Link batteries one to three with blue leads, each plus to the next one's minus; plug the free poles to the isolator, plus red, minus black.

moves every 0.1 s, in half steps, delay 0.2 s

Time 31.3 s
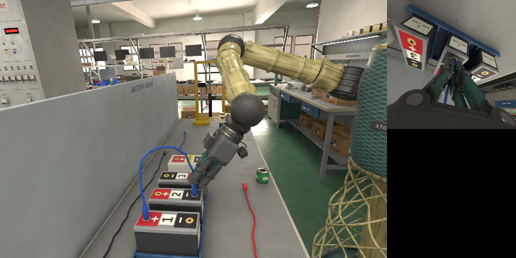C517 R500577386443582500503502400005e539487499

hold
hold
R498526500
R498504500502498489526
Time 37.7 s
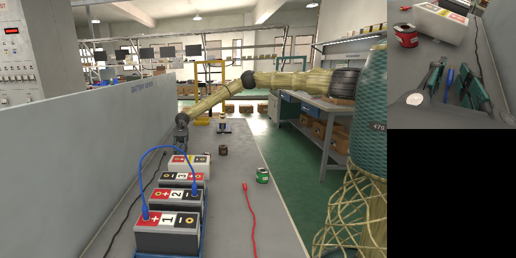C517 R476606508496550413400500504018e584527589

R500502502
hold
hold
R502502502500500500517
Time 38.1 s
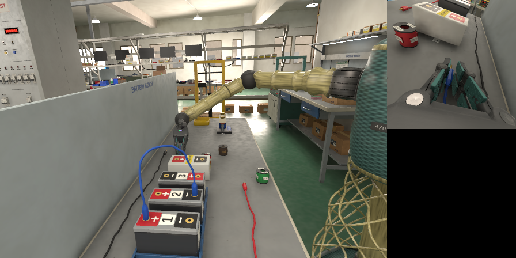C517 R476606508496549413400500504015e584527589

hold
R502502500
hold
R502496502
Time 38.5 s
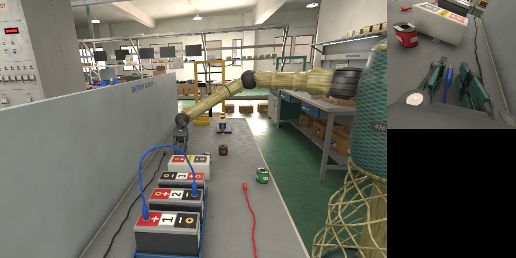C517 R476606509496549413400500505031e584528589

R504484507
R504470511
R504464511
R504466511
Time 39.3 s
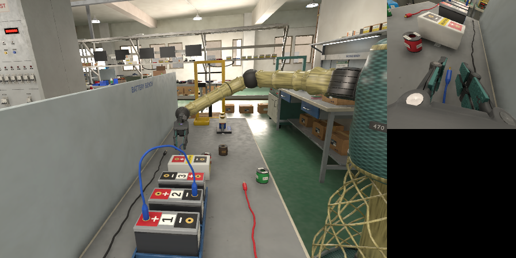C517 R477597513496549413400500505032e589526592

hold
hold
hold
hold
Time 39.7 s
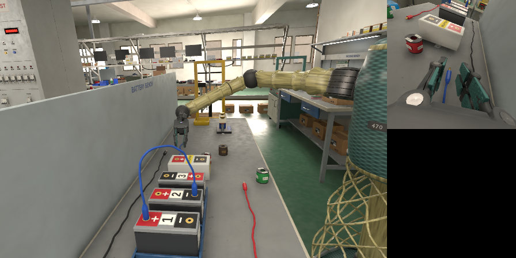C517 R477596514496549413400500505032e590525593

R503498493
R504498491
hold
hold
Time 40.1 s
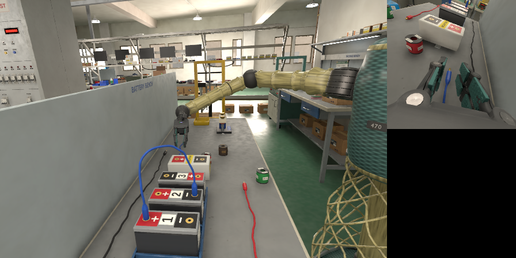C517 R477596513496549413400500504032e590525593

hold
R499528486500498500500
R497552476500496498500
R496556478e469518480
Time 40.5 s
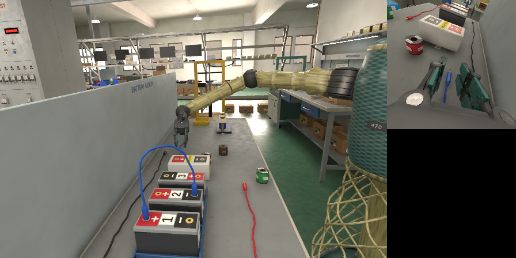C517 R477598512497549413400500504032e589525592

R498540488
R504520497
R502506502
hold
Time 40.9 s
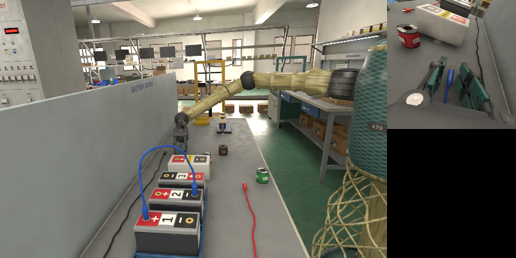C517 R477606509498549413400501503032e584528589

R500502500500500500468
hold
hold
R500502502
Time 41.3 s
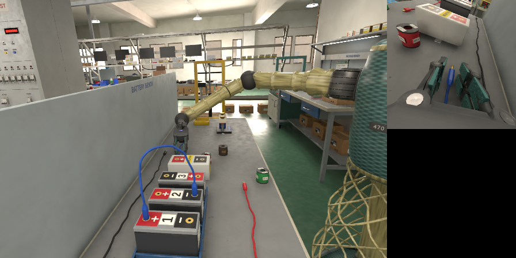C517 R477606509498549413400501503016e584528589

hold
hold
R500502502500500500517
hold
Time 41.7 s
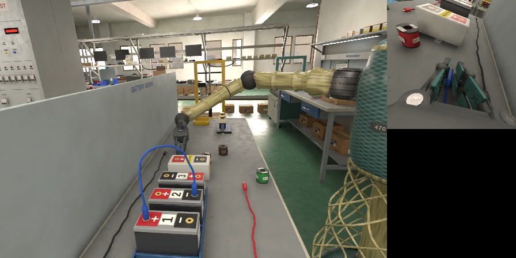C517 R477606509498549413400501502015e584528589

hold
hold
R500496502
R502482508
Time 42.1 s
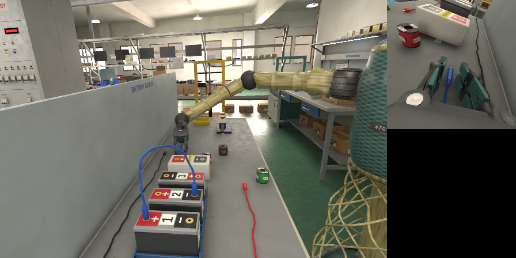C517 R477606509498549413400501502031e584528589

R502468512
R505464513
R506466511
R504468507
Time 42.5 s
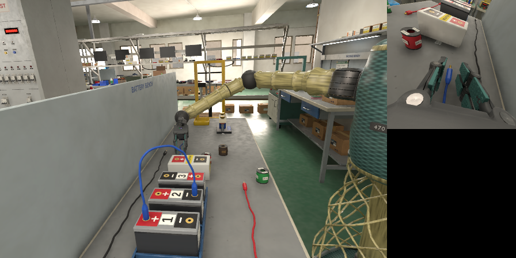C517 R477602512498549413400501503032e587527591

R503474504
R504484501
R504492497
R503496495
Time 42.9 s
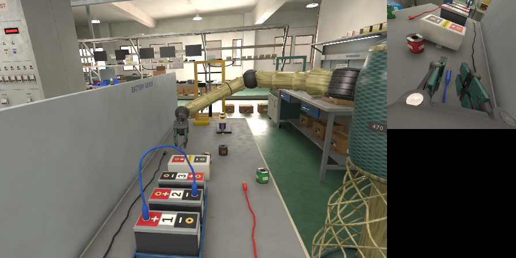C517 R477597514498549413400501503032e589526592

hold
hold
R501524484500498502500
R498550472500496502500
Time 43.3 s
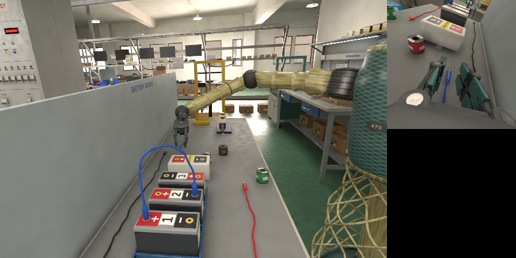C517 R477596514498549413400501503032e589526593

R499554474
R499538486
R503518495
hold
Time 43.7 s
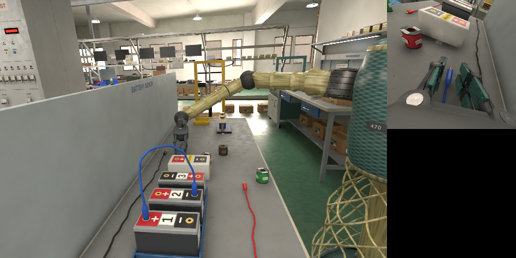C517 R477606510500549413400500501032e584527589

hold
R500502500500500500468
hold
hold
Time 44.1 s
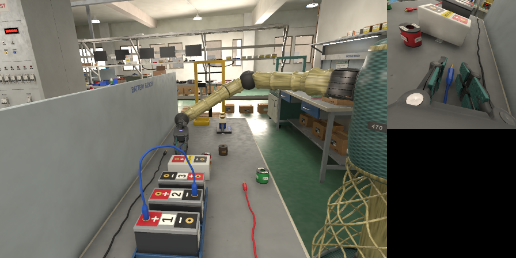C517 R477606509499549413400500501030e584527589

hold
hold
hold
hold
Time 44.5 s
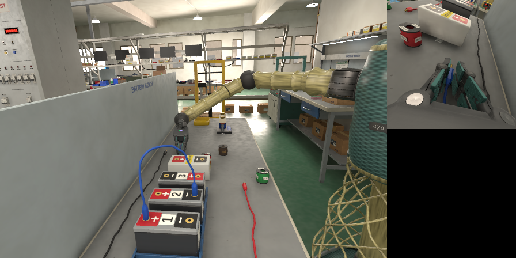C517 R477606509499549413400500501015e584527589

R490474482505496505500
R480446463510494510500
R476432452517490515500e485476489
R480436451520488520500
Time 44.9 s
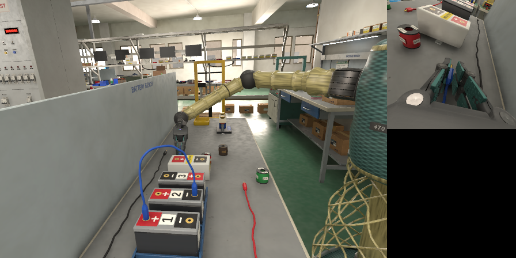C517 R475601506499552414400496498015e582525588

R482442453524486526500
R484446454524484528500
R483448457522484526500
R485452456522486526500
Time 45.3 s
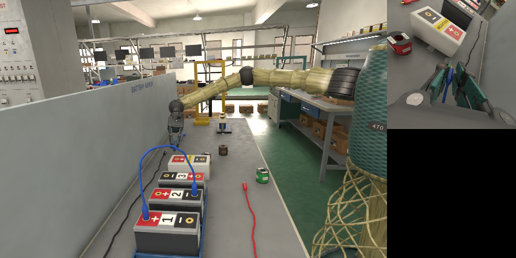C517 R470589497497565424403480486015e580519585

R485456458520484529500
R486458462520484529500
R487462466518484527500
R487464466516484527500e489484488
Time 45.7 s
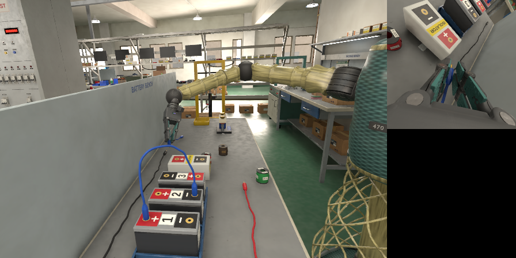C517 R467579488491575434411464471015e577512582

R487464466516482529500e489484488
R487466468516482529500e491480487
R488466464514482528500
R493468456514480528500
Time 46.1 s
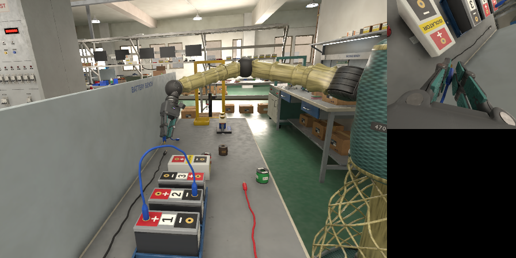C517 R464571480483580442425451455015e575507579

R496470452514478528500
R496474452514478528500
R496478452514478528500
R497482454513478526500
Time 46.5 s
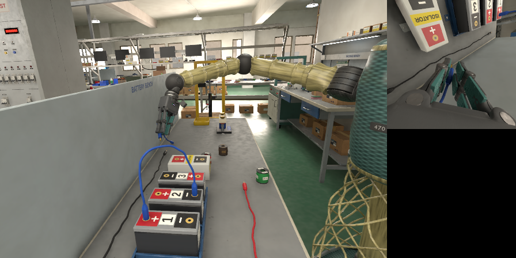C517 R463565471475581447445443439015e572503575

R499484453513476526500e484490481
R502486449513476526500
R504488448511474524500
R503490446513474522500
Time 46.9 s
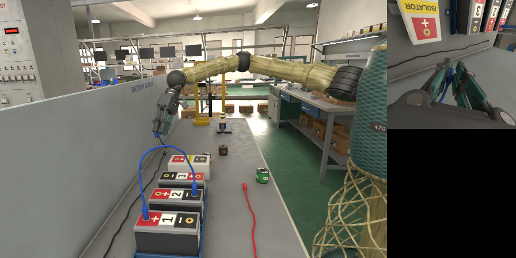C517 R462562460468581450468441425015e569500571

R503494446513474522500
R505496446515472522500
R507496445515472522500e480490471
R507498443516472519500e477490466
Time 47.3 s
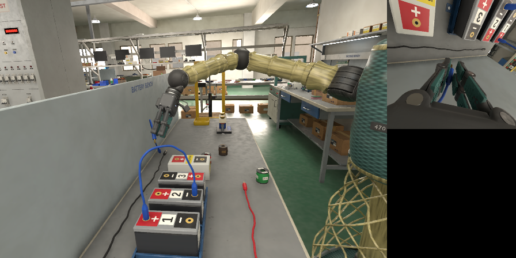C517 R463561449465580451494446416015e565496565

R509502443516472517500e476488464
R511506443518472517500e475486460
R510506441520472516500
R512506438520474516500
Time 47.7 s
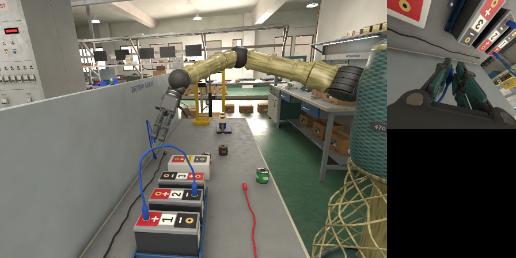C517 R464561437464581454519458411015e559493557

R513508436522474516500
R515510434524474516500e473476440
R514510430523474514500e472478434
R515512425523476514500e470476424
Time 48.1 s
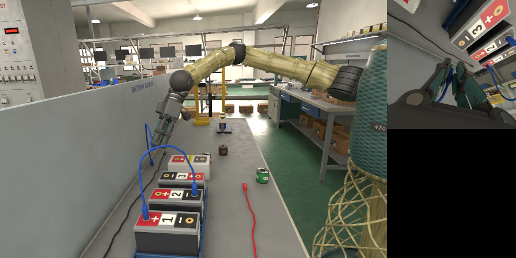C517 R467563423463584460541476412015e554488545

R518514419525478513500e470472412
R519516412525480513500e472470402
R518522410518488509500e475480407
R516526419e478494423
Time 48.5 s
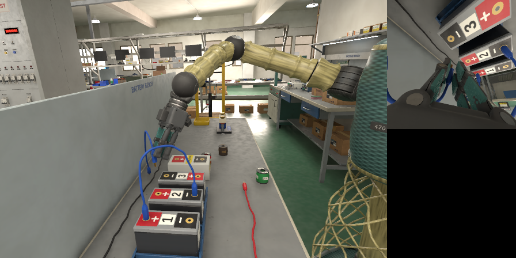C517 R471567406461587469557496418015e547483526

R511530445e484506450
R507528472
R504518489
R503506495500498500500
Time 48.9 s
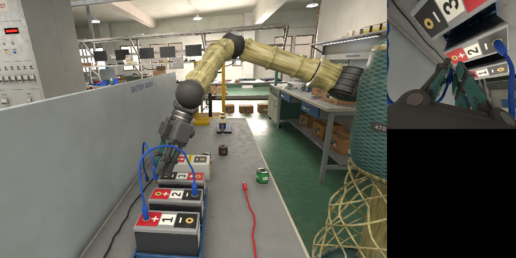C517 R473573393461587471558500419015e544483514

hold
R502500498
hold
R500500500
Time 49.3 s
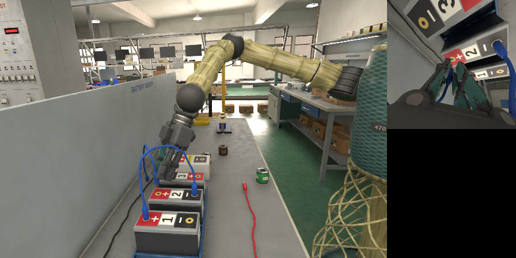C517 R474574393461587471559499419015e543483513

hold
hold
R500498502
R499498504
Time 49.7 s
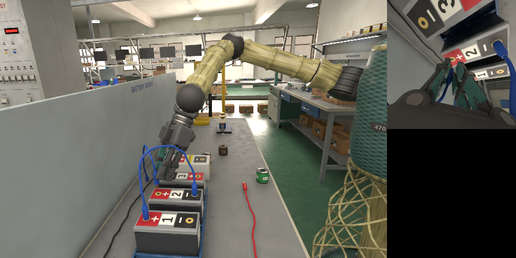C517 R473574393461587471559499419015e543483513

hold
hold
hold
R502512500
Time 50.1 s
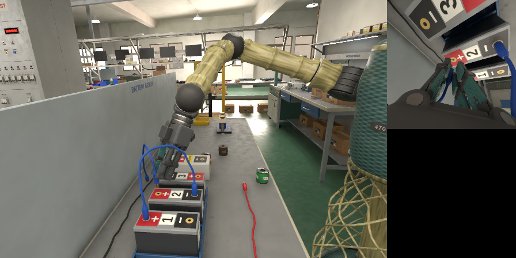C517 R473574393461587471559499419015e543483514

R504522499
R502522498
R502516498
R502516500
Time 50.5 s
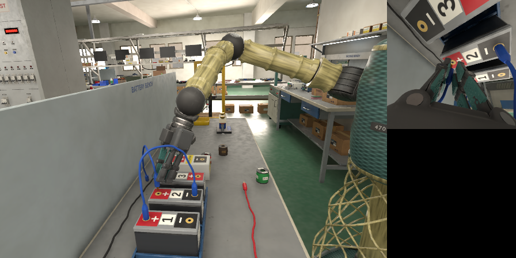C517 R473577393461587471559499419015e543484513

R502518500
R500518500e496512499
R500518500e496512499
R500514500e496510499
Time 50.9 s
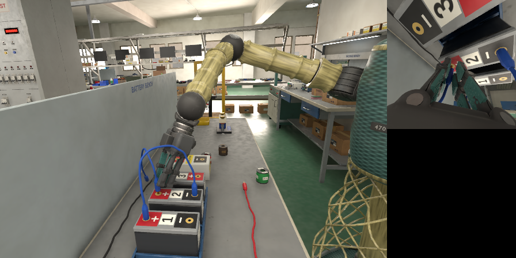C517 R474581393461587471559499419015e542486513

hold
R500506500502500500500
hold
hold
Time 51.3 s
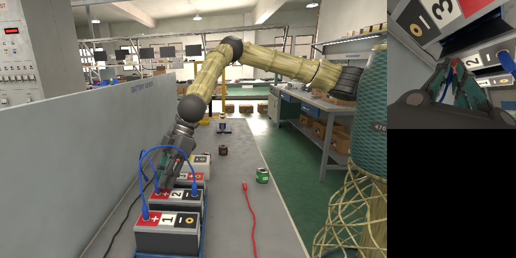C517 R474582393460587470559500419015e542486513

R500502500
R500500500502500500510
R500500500502500500509
hold
hold
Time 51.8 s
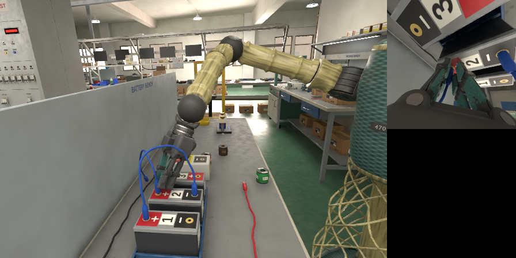C517 R474582393460587471559500419019e542486512

R502496500
R502492500
R500490500
hold
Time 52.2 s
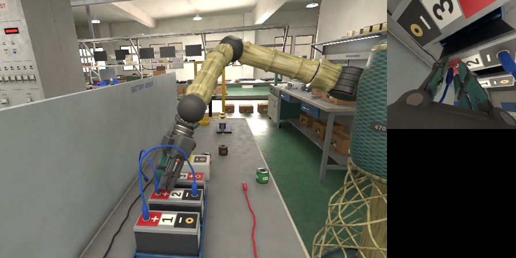C517 R474581393460587471559500419024e542486512

hold
R502500498500500500476
hold
R502498500
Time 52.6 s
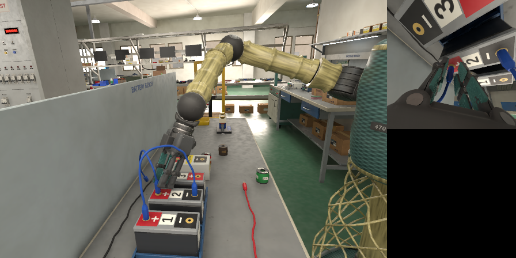C517 R474580393460587471559500419024e542485512

R500498500
hold
hold
R500508500
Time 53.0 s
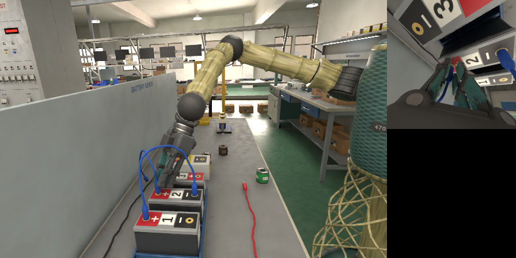C517 R474580393461587471559500419015e542485512

R500518500
R500524500
R500528500
R500524500
hold
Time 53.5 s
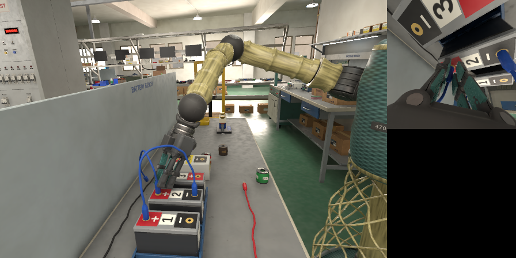C517 R474582393459587470559500419015e542486512

hold
hold
R500508500
R500498500
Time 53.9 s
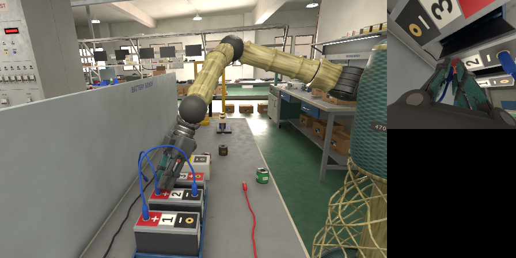C517 R474582393459586470559500419015e542486512

R500494500e500502500
hold
hold
hold
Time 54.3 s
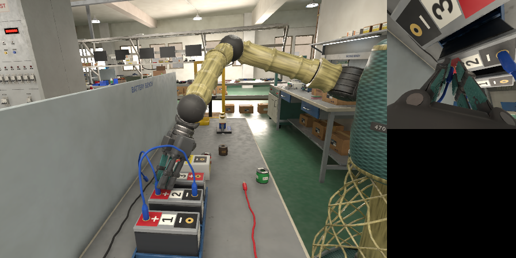C517 R474582393461587471559500419015e542486512

R500496500500500500517
hold
hold
R502500500
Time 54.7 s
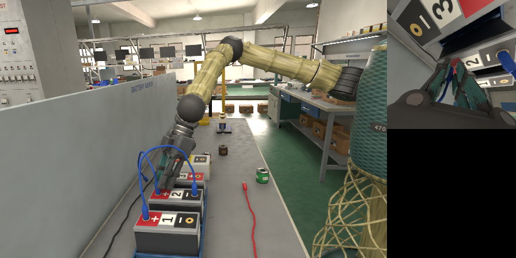C517 R473581393461588471559500419028e542486512

R502498502
R511476512
R519448525500500502500
R525430542507502507500e526456539
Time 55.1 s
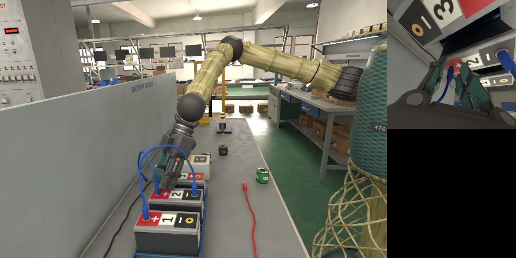C517 R474579394461587471559500419032e543485514

R520430559515502511500e533450540
R503452575521500514500e530458537
R486480589527498513500e525472532
R468508592531494510500e515484522
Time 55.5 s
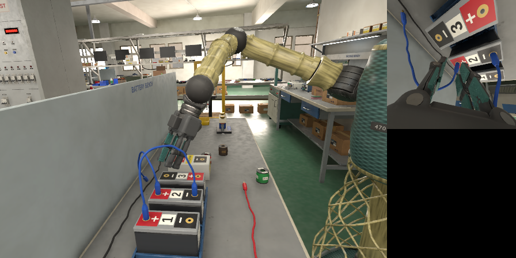C517 R478566406454586479558512420032e549475523

R461526588532492508500e506496509
R457534578533490503500e498502498
R458538572535488499500e494506491
R459540568533488493500e491508484
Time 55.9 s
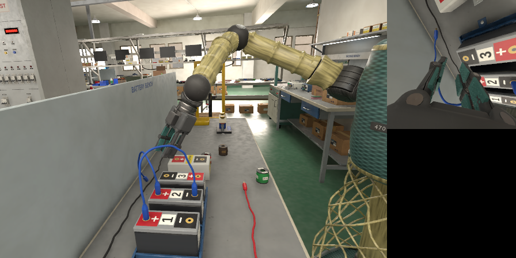C517 R470570425450586496562533428032e551474526

R460544563533488489500e487512478
R461546559532488487500e482516473
R462550555530490488500e479522470
R468556545528492486500e476528462
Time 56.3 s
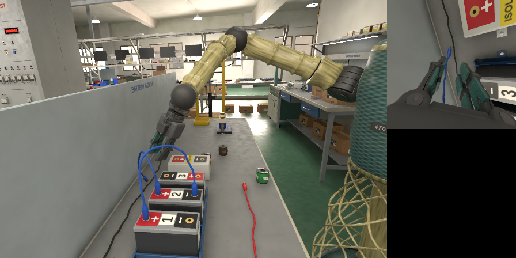C517 R461579439455589512571543444032e549476522

R474558534524492487500e476532462
R486550519516494491500
R494538509509498496500
R498520500504500499500
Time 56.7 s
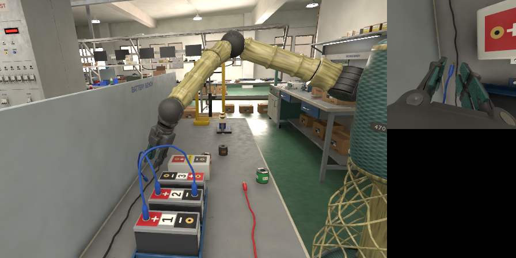C517 R455591447463589525578545456032e544483515

R500508498
hold
R502500500
hold
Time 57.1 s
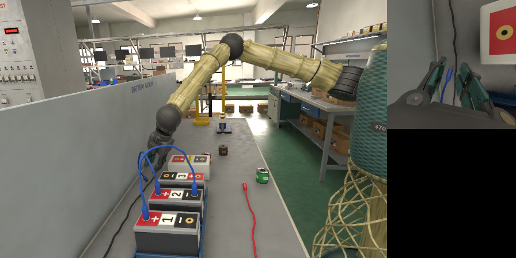C517 R455594447463589527578545457032e543484513

hold
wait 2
R489516494496498499500
R477532488491496498500
R472538485489496498500
